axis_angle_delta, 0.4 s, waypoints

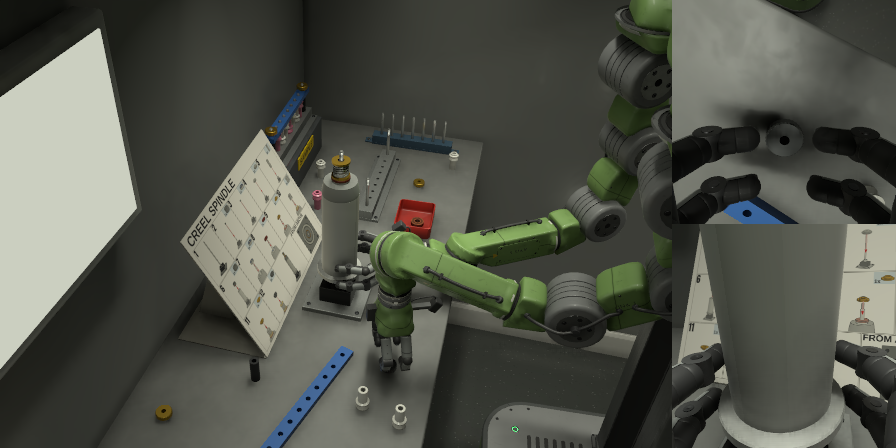R 603 -16 861, 98 18 -8, 18 -98 0, 72, tips 18 -46 146, 18 42 147, -18 51 146, -18 -55 146. L 474 170 800, 0 0 -100, -32 95 0, 32, tips 19 25 130, 18 -23 130, -18 -23 130, -18 24 130. Base. Camera 415 1080 1812, 14 -78 -61, -98 -19 1

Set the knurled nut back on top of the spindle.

right position: 0.0 0.0 -0.1; rotation: 0.16 -0.99 0.04 0.5; gripper: 11.2; thumb: 0.0 -1.7 0.0; index: 0.0 2.1 0.0; middle: 0.0 1.5 0.0; ring: 0.0 -1.5 0.0
left position: 0.0 0.0 -1.8; rotation: -0.68 -0.66 0.32 0.5; gripper: 2.3; thumb: 0.0 -0.3 -0.1; index: 0.0 0.3 -0.1; middle: 0.0 0.3 -0.1; ring: 0.0 -0.5 -0.1
base: 0.0 0.0 0.0
